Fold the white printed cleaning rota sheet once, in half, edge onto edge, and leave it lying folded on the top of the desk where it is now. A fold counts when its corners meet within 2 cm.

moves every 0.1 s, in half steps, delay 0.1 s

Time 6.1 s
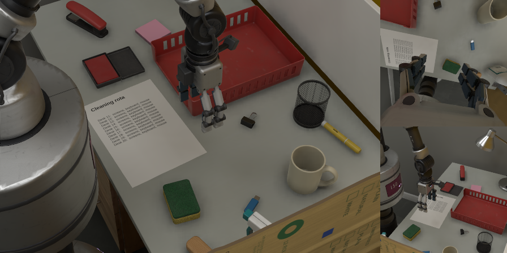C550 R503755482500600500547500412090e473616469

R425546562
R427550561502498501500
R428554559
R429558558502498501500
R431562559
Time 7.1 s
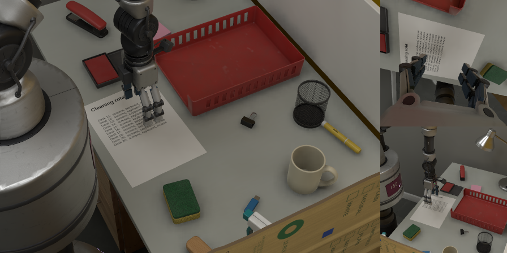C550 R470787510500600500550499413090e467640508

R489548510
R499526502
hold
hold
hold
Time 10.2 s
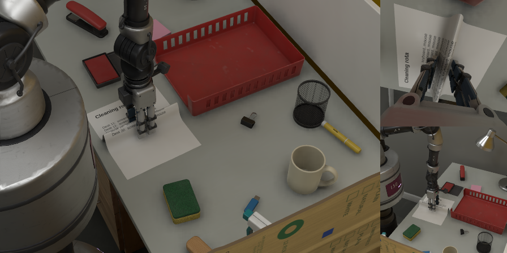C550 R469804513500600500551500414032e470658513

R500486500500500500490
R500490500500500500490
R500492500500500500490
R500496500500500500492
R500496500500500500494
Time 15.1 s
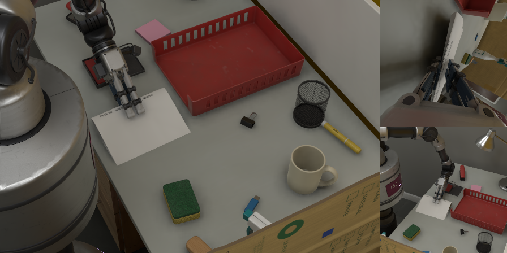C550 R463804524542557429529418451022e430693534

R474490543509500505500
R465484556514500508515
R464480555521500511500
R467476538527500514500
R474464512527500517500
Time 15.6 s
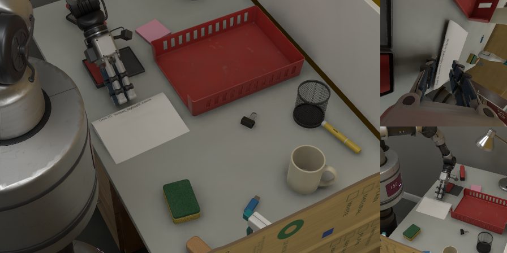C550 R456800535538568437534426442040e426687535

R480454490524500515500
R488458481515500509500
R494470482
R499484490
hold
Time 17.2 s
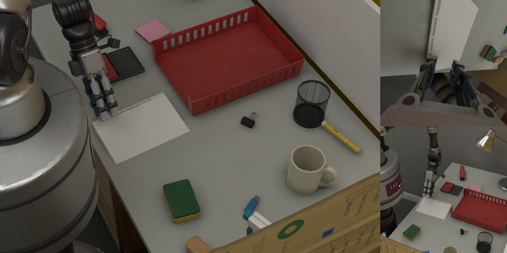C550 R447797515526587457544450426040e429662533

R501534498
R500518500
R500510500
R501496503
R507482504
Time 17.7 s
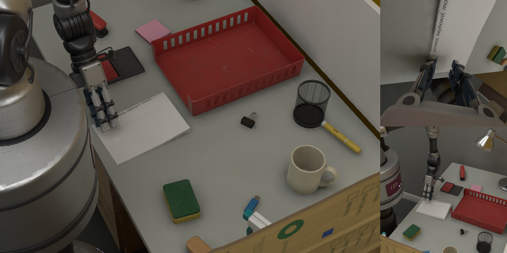C550 R447803515526586457544450426040e429666534

R520464513
R539452524
R562454536
R579468547
R589486554500500500500
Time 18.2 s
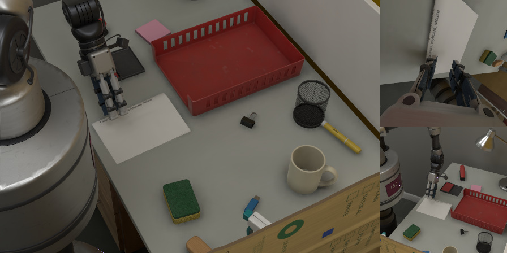C550 R454795519526587457544450426040e434659532

R589504554
R578528548
R567546539
R543550526
R519540512
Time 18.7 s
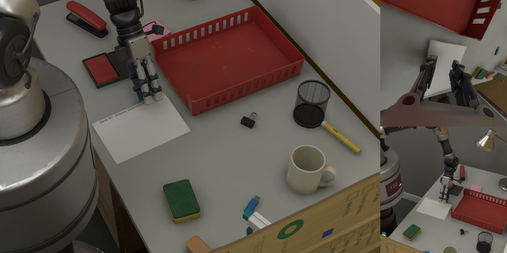C550 R477799532525587456544450426040e448670529

R503526502
R500516500
R499508502
hold
hold
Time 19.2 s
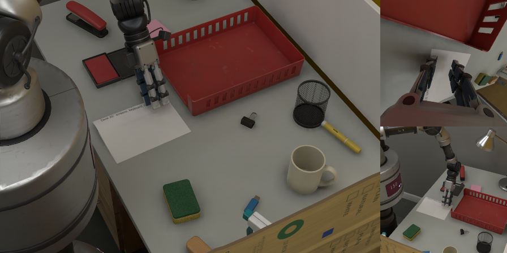C550 R478804533525587457544450426039e448673529

hold
R498492499
R497478498500500500511
R490454501
R481432505500500500530
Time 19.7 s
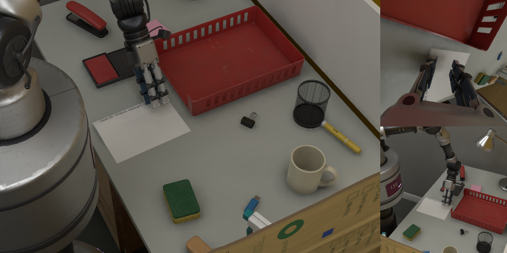C550 R477802533526587457544450426040e448671529

R466420510
R455420512
R448428512
R448440512
R460458508
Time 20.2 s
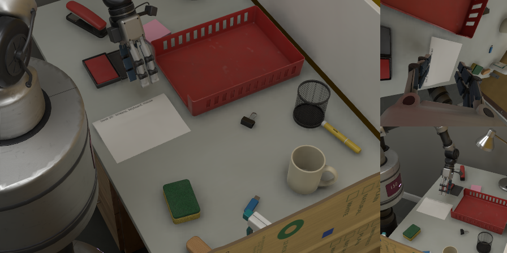C550 R468783536526587458544450425070e441653528

R474474505
R488488504
hold
hold
R501502498
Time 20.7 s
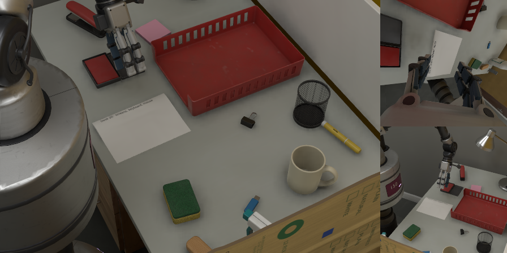C550 R462776537526587457544450426070e436648528

hold
hold
R500500500
hold
hold
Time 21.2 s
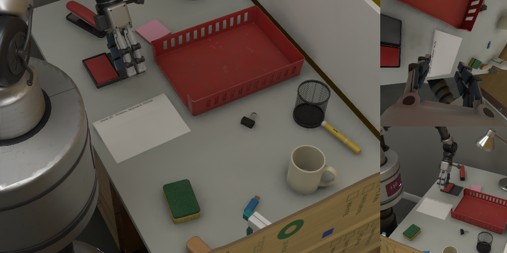C550 R462777537526587457544450426070e436648528

hold
hold
hold
hold
hold
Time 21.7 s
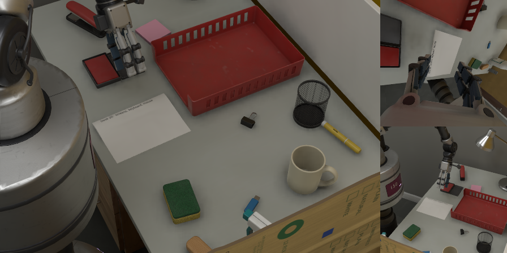C550 R462777537526587457544450426070e436648528

done
